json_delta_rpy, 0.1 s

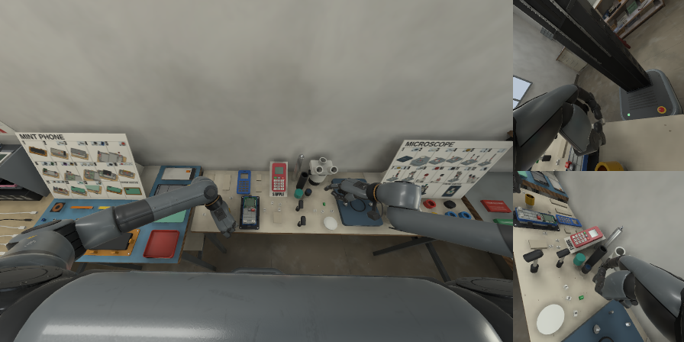R 417 -326 133, -1 1 -100, 83 56 0, 0, tips 36 77 94, 30 110 121, 6 40 65, -13 37 60. L 327 117 42, 9 -20 -98, 86 51 -3, 0, tips 17 -35 108, 25 -55 109, 6 -44 67, -13 -42 60. Base. Camera 122 2 757, 56 1 -83, 2 -100 0

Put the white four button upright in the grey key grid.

{"left": {"position": {"x": -3.5, "y": -16.9, "z": 1.6}, "rotation": {"roll": -0.1, "pitch": -0.1, "yaw": -4.2}}}
